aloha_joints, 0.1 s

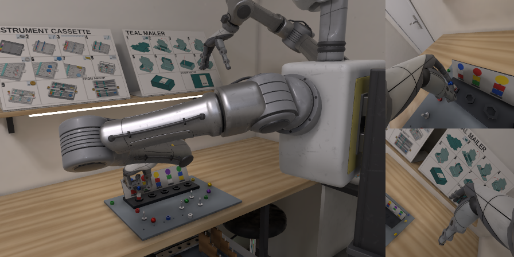R joints 102 65 -56 106 -95 97 -117, 544 -139 452, 0 0 -100, 100 0 0, 104, tips 9 -10 133, 25 112 135, 7 113 135, -11 113 131. L joints 58 62 -86 132 27 -93 138, 568 236 60, 16 -14 -98, -72 -70 -2, 3, tips 17 -37 122, 19 -64 124, 7 -48 70, -11 -46 62. Torso joints 746. Base. Camera -249 820 497, 67 -70 -23, -73 -69 -2
[1.020, 1.084, -1.493, 2.311, 0.474, -1.623, 2.413, 0.03, 0.017, -0.037, 0.122, 0.019, -0.064, 0.124, 0.007, -0.048, 0.070, -0.011, -0.046, 0.062, 1.777, 1.133, -0.978, 1.850, -1.660, 1.688, -2.038, 1.00, 0.009, -0.010, 0.133, 0.025, 0.112, 0.135, 0.007, 0.113, 0.135, -0.011, 0.113, 0.131, 0.746, 0.000, 0.000, 0.000]

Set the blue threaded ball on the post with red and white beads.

[1.025, 1.079, -1.492, 2.305, 0.486, -1.626, 2.408, 0.00, 0.017, -0.041, 0.121, 0.019, -0.059, 0.122, 0.007, -0.047, 0.072, -0.011, -0.045, 0.064, 1.776, 1.133, -0.978, 1.849, -1.661, 1.687, -2.040, 1.00, 0.009, -0.010, 0.133, 0.025, 0.112, 0.135, 0.007, 0.113, 0.135, -0.011, 0.113, 0.131, 0.746, 0.000, 0.000, 0.000]
